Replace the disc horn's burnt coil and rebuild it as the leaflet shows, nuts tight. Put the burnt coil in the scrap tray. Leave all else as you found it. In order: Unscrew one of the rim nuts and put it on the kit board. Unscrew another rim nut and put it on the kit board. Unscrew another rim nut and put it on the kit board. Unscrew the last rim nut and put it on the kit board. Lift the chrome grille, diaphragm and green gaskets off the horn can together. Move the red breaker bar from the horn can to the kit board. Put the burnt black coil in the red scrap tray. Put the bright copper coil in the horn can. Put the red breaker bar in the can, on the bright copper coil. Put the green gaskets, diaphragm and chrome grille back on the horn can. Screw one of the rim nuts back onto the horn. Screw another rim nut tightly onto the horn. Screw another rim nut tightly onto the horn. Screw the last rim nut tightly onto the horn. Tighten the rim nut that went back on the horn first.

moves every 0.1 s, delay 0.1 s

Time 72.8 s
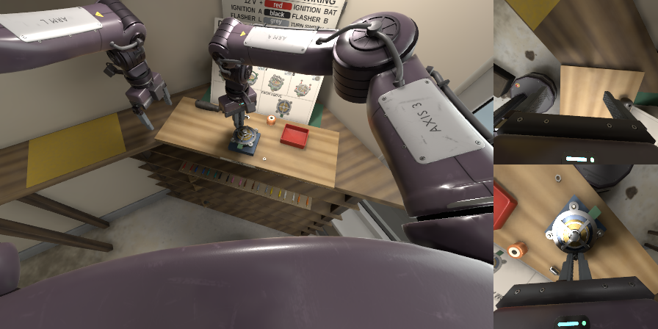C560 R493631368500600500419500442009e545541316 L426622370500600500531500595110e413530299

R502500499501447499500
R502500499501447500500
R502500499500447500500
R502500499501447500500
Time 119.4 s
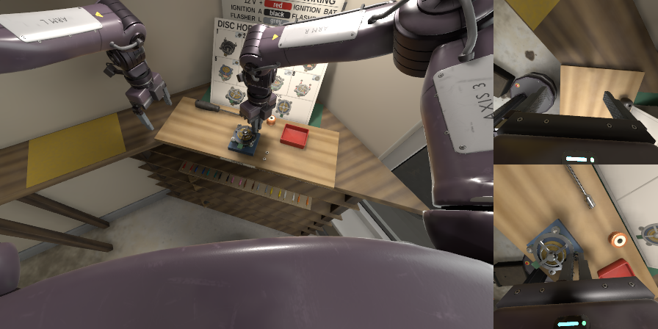C560 R509631363500600500562500579009e559529315 L426622370500600500531500595110e413530299

R501500499500448500500e497504501
R501500499501448500500e497503501
R501500499501447500500e497503501
R501500499500447500500
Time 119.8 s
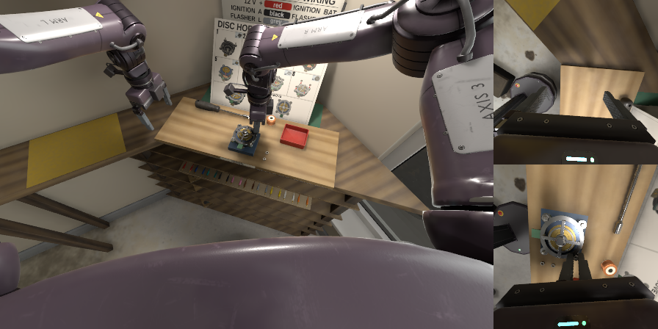C560 R509631363499600500487500599009e559529315 L426622370500600500531500595110e413530299

R501500499500448500500
R501500499501451500510
R501500499501468499506
R501500499500487499500
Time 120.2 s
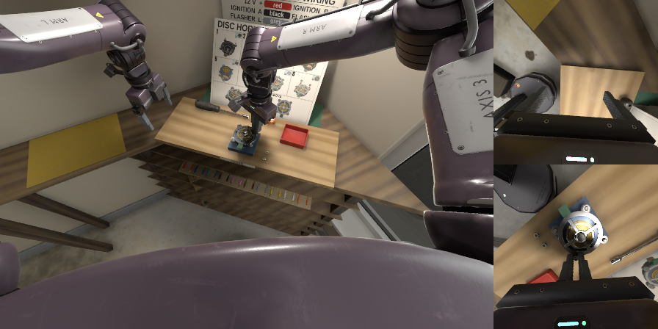C560 R509631363499600500423499564009e556525314 L426622371500600500531500595110e413530299

R501500499500497500500
hold
hold
hold
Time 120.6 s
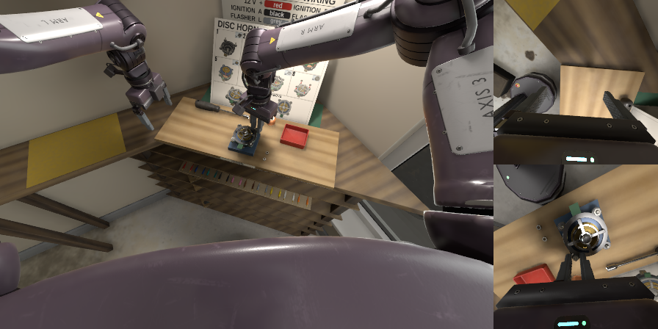C560 R509631363500600500420500560015e556524313 L426623370500600500531500595110e413530299

hold
hold
R501499499500523500500
R501499499500545500500
R502500498500552500500
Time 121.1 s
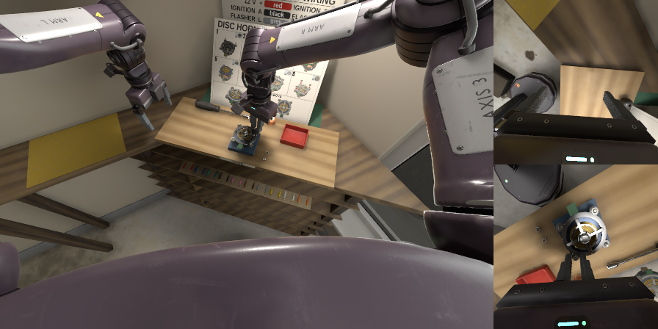C560 R509631363500600500436500577015e558527314 L426622370500600500531500595110e413530299

R501500498500552500500
R501499499500553501500
R501499499500553501500
R501500499500552500500
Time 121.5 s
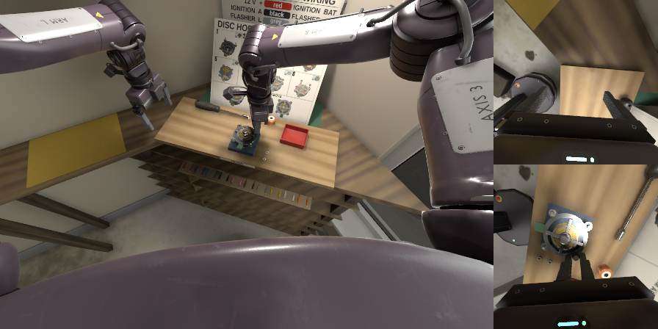C560 R509631363499600500511500599015e562533316 L426622370500600500531500595110e413530299

R501500498500552500500
R501499498500553500500
R501499499500553500500e499507501
R501499499500552500500
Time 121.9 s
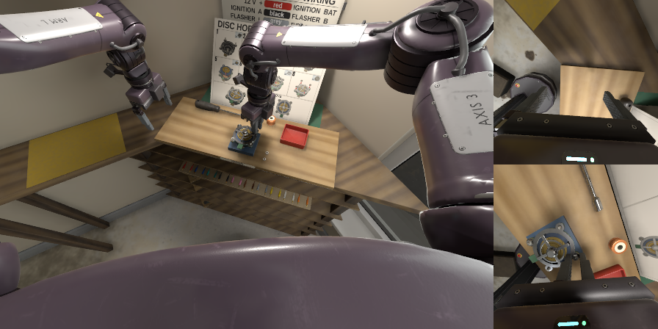C560 R509631363500600500579500561015e563538316 L426622370500600500531500595110e413530299

R500499499500552500500e494502501
R501500498500553500500
R500499498500553500500e497500500
R501500498500553501500e497499500
